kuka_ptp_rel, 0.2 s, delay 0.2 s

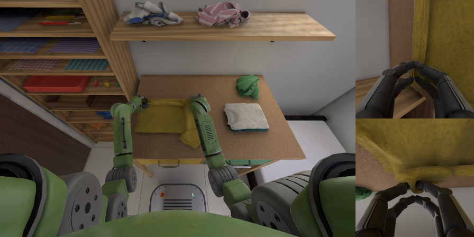R joints -15 -9 39 81 3 -76 -46, 646 -124 870, 75 -10 -65, 13 99 0, 0, tips 18 -10 144, 18 6 143, -18 5 143, -18 -5 143. L joints 11 -7 33 78 43 -68 -2, 659 224 841, 77 -20 -61, -62 0 -78, 0, tips 19 4 147, 18 -5 148, -18 -8 145, -18 7 145. Torso joints 667. Base. Head 0 57. Camera 103 1 1500, 54 0 -84, 0 -100 0

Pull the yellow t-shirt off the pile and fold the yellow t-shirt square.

R: PTP_REL {A1 -1.75, A2 -1.94, A3 -1.53, A4 2.60, A5 -7.79, A6 4.98, A7 3.49}
R: GRIP(0.0)
L: PTP_REL {A1 0.05, A2 -0.26, A3 0.25, A4 0.29, A5 0.08, A6 -0.34, A7 0.19}
